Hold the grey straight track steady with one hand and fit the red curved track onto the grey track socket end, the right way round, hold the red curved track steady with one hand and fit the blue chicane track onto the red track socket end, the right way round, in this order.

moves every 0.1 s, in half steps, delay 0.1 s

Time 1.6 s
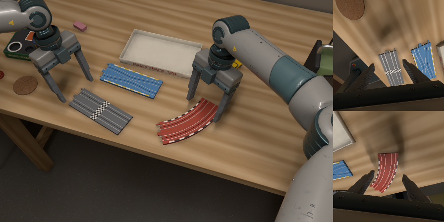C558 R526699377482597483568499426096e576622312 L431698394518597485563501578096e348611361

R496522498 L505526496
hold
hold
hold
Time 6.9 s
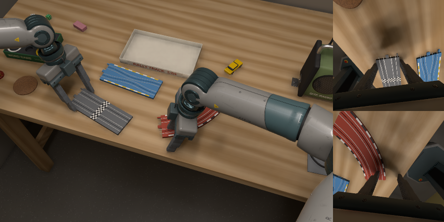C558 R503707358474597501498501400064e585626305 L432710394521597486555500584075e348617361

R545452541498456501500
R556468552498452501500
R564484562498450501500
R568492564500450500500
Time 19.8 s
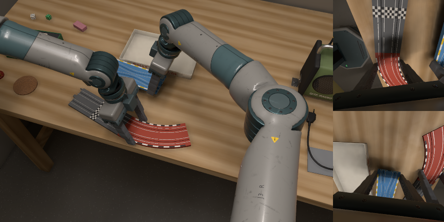C558 R492701404477597510461500408076e550624324 L478710365524597491538499593075e382615376

R607498452500476503500
R625498446498472501500
R630498442498470501500
R630498442500470500500
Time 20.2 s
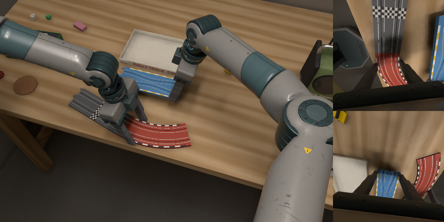C558 R512700395475597507475500403076e568624316 L478710365524597491538499593075e382615376

R631498441500470500500
R632498442500470500500e581498447
R634496441498470501500
R632496442498470501500
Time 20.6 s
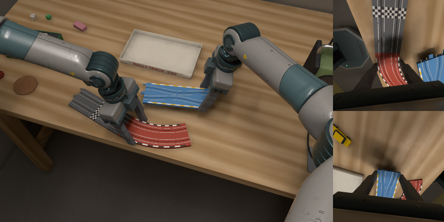C558 R530701387474597503490501400076e580625309 L478710365524597491538499593075e382616376

R632498442500470500500
R632502442499470498500
R628508443499470498500
R605528453499472498500
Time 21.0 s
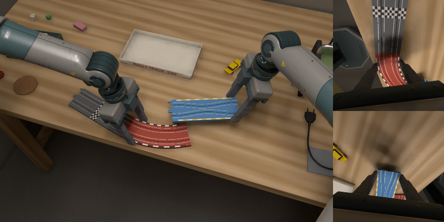C558 R554701377474597498509500400076e594625296 L478710365524597491538499593075e382616376

R577548465500476500500
R544550478500484500500
R521538488
hold
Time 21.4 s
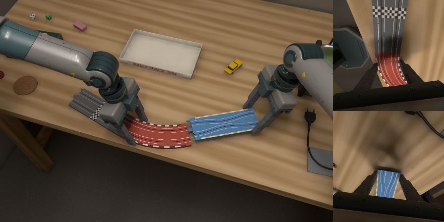C558 R564708373474596495520500402076e597628293 L478710365524597491538499593075e382616376

R500506497
hold
hold
hold
hold
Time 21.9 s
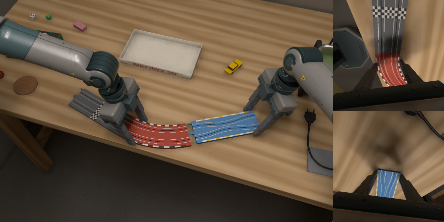C558 R564709372475597495520500402076e597629293 L478710365524597491538499593075e382616376

hold
R497498500
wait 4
R496498495
R495500494
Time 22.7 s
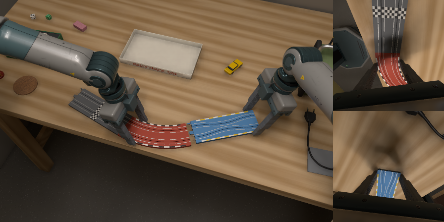C558 R564709373475597495520500402076e597629293 L478710365524597491538499593075e382616376

R492500493500498500500
R491500495
R486498495 L502498499
R483498495
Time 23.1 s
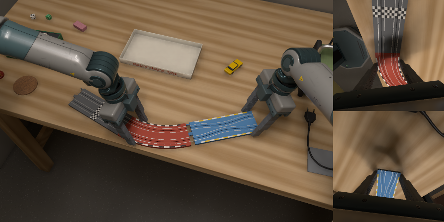C558 R563710372475597495521500402076e597630293 L478710365524597491538499593075e382616376

R479498493 L506498501500498500500
R477498493 L510498500
R474498493 L514498502500496500500
R472498494 L517498502
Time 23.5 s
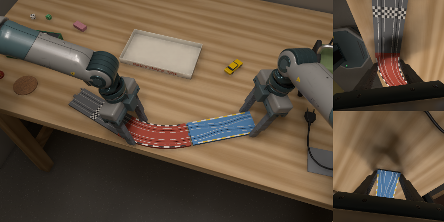C558 R561710372476597495521500402076e597629293 L478710365524597491538500592075e382616376

R472500494
R476500496
R488500497 L507498499
R499498498 L498498497499500496500
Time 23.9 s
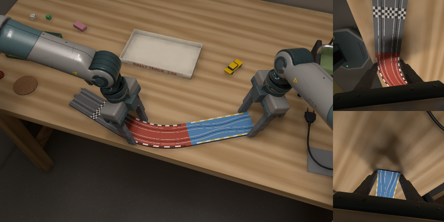C558 R560710371477597495520500402076e597629293 L478710365522597491538500593075e383615376

R500498500 L496498495
hold
hold
hold
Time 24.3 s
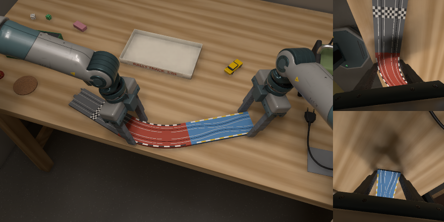C558 R560710372475597494521500402076e596630293 L478709365524597491538499593075e382616376

R503500498500500500521 L498500497500502500521
hold
hold
hold
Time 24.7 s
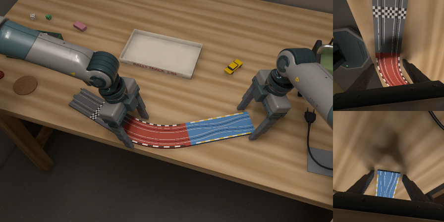C558 R561710372475597494521500402097e596630293 L478710365524597491538500592096e382616376

R499494498 L499494498
R499476498 L499476498
R502452499 L497454500
R507420499 L493420501e488454494
R513396500 L487398503e477442490
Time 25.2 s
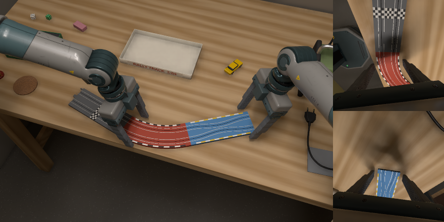C558 R561707372475597494521500402097e597628293 L478707365524597491538500592096e381614376

R513396500 L487396503e479442489
R511412501 L486414501
R507446499 L492446499
R504472499500500500500
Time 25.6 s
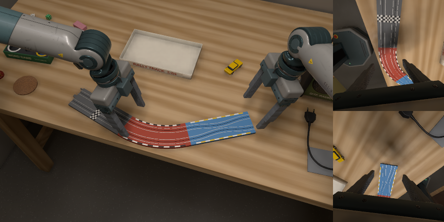C558 R563690372475597495521500402097e598619292 L475690365524597491538499592096e376604373

hold
hold
hold
hold
